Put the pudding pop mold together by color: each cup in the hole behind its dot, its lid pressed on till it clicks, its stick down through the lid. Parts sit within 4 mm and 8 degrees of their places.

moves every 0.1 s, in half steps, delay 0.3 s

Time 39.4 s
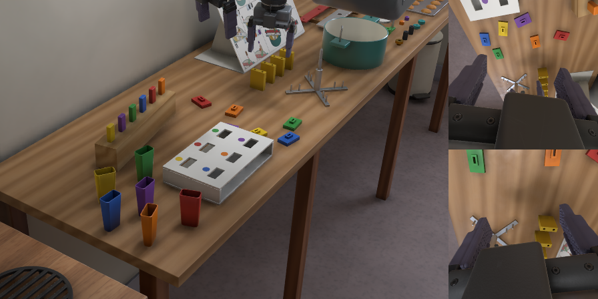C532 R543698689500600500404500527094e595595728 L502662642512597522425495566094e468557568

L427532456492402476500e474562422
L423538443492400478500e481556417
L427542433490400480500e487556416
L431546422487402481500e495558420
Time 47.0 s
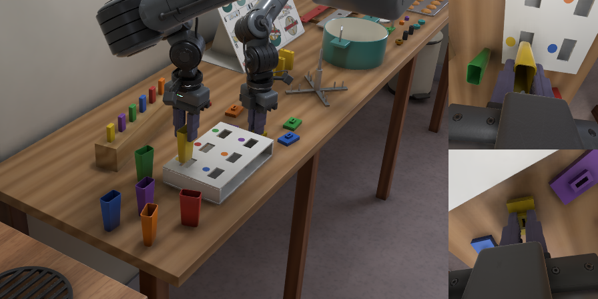C532 R534739650500600500434500575012e567629704 L491710596500600500585501447025e467616531

L500502500
L500508500
L500516502500498500500
L500526502
L500536500
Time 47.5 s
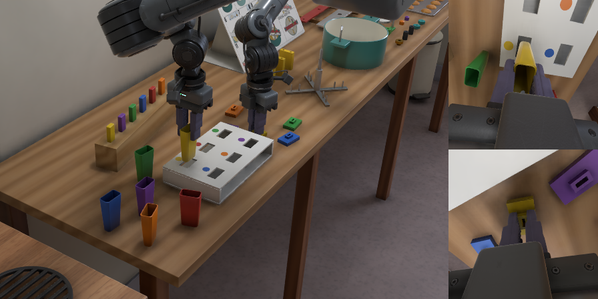C532 R534739650500600500434500575012e567629704 L491711596500600500585500447025e467617531

L500540498
L500540498e505512505
L500532500
L500522502
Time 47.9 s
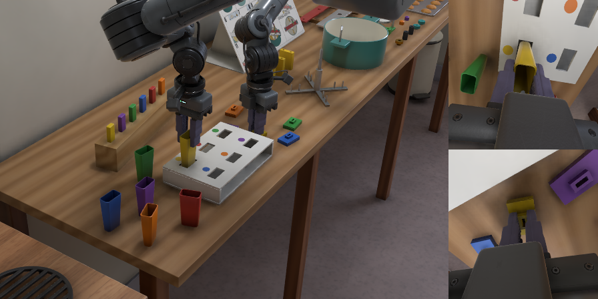C532 R534739650500600500434500575012e567629704 L491717596500600500585500448025e469620532

L500512500
L500504500500500500519
hold
hold
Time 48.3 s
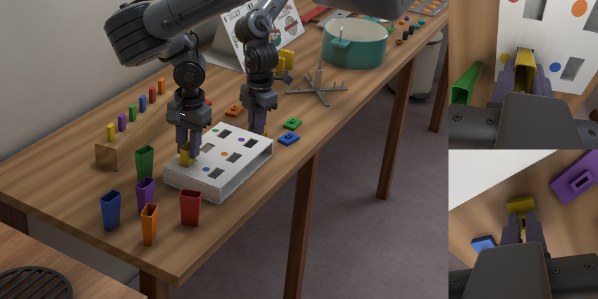C532 R534739650500600500434500575012e567629704 L491724596500600500585500447025e470622533

hold
hold
hold
hold
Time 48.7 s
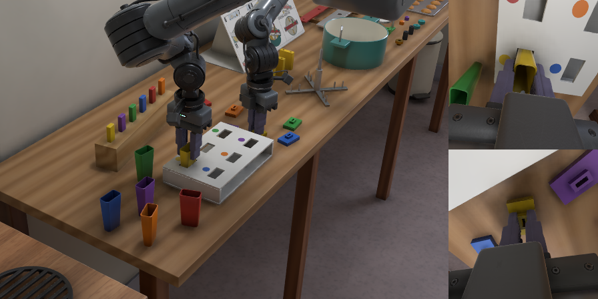C532 R534739650500600500434500575012e567629704 L491724596500600500585500447040e470622533

hold
R496480497 L499478496
R494456491e488478508 L494458489
R481430480500498500500 L473460462
R471418468500494498500 L454472432
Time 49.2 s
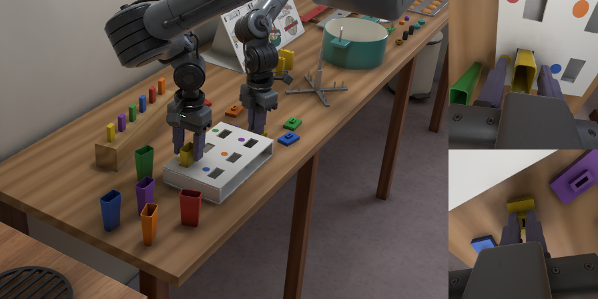C532 R534737650500600500434500575012e567628705 L491722596500600500585500447044e469621532

R457432447500490498500 L445484412
R444454430500490500500 L443492412
R438468421500488500500e423496434 L442496410500502500500
R434476420500486500500e420488426 L443496414
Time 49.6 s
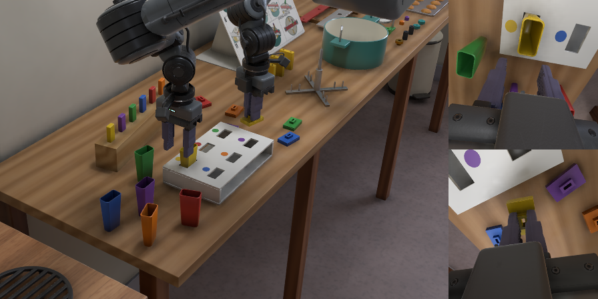C532 R528721642500600500431500572012e559623703 L482715583500600500585500448044e468614518

R434478420500488500500e419474422 L456498431
R436480421500488500500e428472417 L469498451
R436480421500486500500e435470414 L484498477
R434478418500486500500e440464409 L495500493
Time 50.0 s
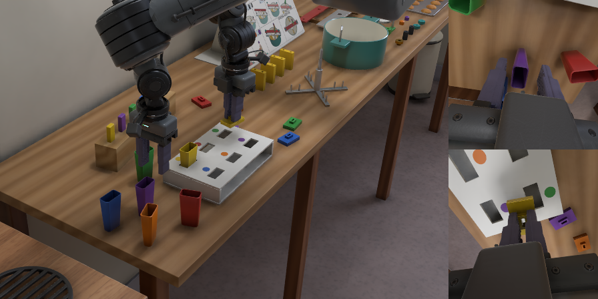C532 R513715624500600500424500566012e542620687 L470714564500600500585500447044e472607501

R435478423500488500500e452470409
R437478425500488500500
R451484438500490502500 L500500500
R466488455500494502500
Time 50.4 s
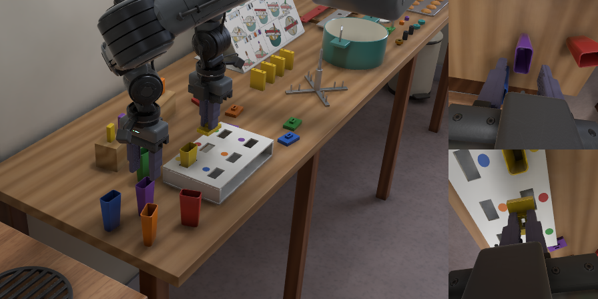C532 R499710607501600500418500558012e529613667 L468714561500600500585500447044e473605498

R484494479
R495498495
hold
hold
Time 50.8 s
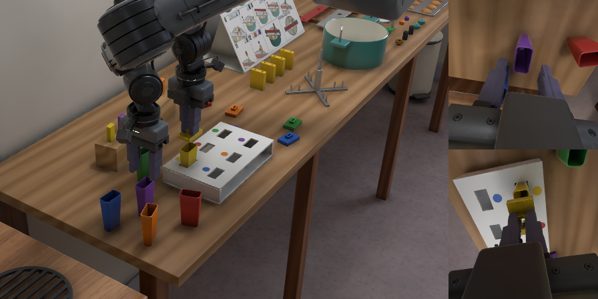C532 R491708596500600500415500553012e525611654 L468714561500600500585500447044e473605498

R502516500499500504500 L500522500498496498500
R502530502498500510500 L500542502498492498500
R504528503500500512500 L504544503
R502518500500500512500 L502538500
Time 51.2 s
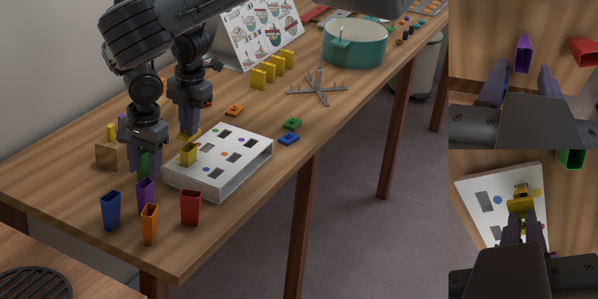C532 R491709596499600500415499553012e526612655 L468716561500600500585500448044e473606499

R502514498499500514500 L500528498e498508510
R504512503501502515500 L500516500
R502508500500502508500 L498506502
R500504498 L500504500500500500478
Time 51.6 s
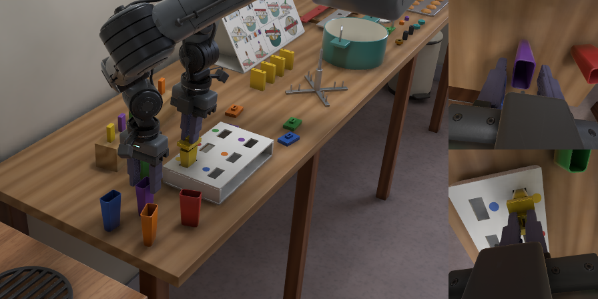C532 R491714597489599499416491553012e527615658 L468725561501600499586499450044e473610502

R498502500
R496500501
R494500499
R494500499
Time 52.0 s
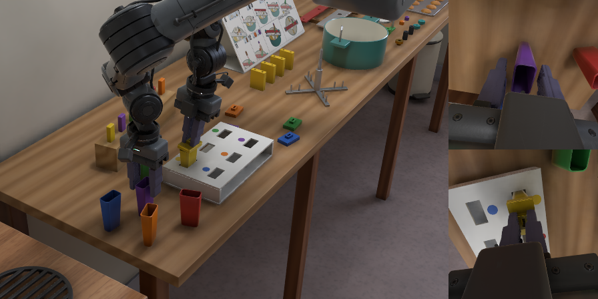C532 R491715597485599500417488554012e528616659 L468726562501600500586499450044e472611503

R496502499500500498500
R498502500499500494500
R498504498500500488500
R498504500501500482500
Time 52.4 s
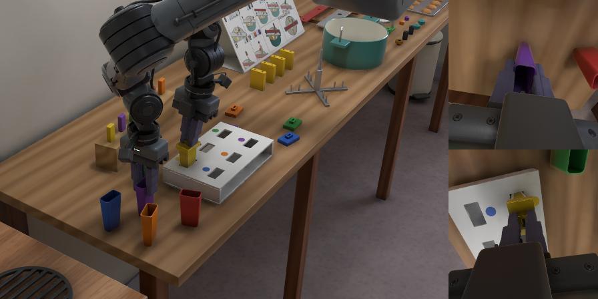C532 R490716597486599500417488554012e528616658 L468726562501600500586499450025e472611503

R500506500499500484500
R502508500498500487500
R504512501
R502518500
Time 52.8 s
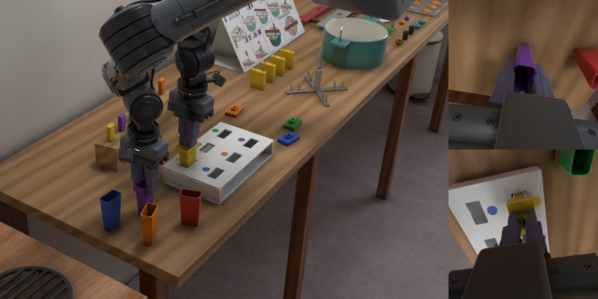C532 R490716596497600500416498554012e527616653 L468726562501600499586499450025e472611503

R502524502502500500500
R502530502
hold
hold
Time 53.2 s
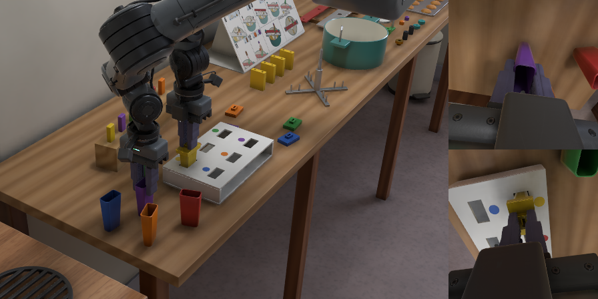C532 R490717596501600500416501554012e527616651 L468726562501600500586499450025e472611503

R502532502
hold
hold
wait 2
L505500497
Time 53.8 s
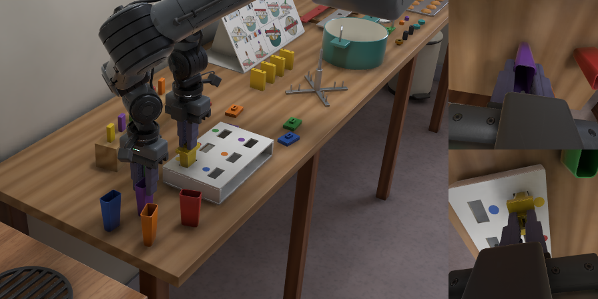C532 R490717596501600500415501553012e527616650 L468726562501600500586499450025e472611503

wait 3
R504516503
R504504503500500502518
R504500503
hold
